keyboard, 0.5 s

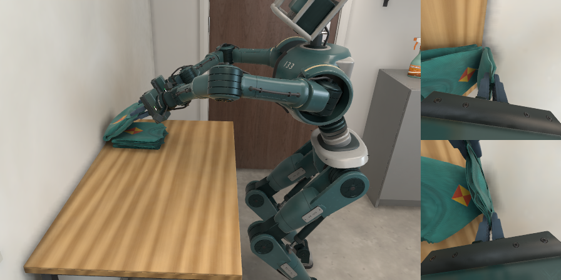R -262 484 1255, -86 48 -13, -49 -87 4, 6. L -266 485 1128, -84 48 26, -49 -87 4, 8. Base. Camera 1373, 1 46 89, 100 -1 0

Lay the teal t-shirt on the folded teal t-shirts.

R> d30 f25 s1 q1 l2 x2 L> d34 f24 s1 q2 l2 x1
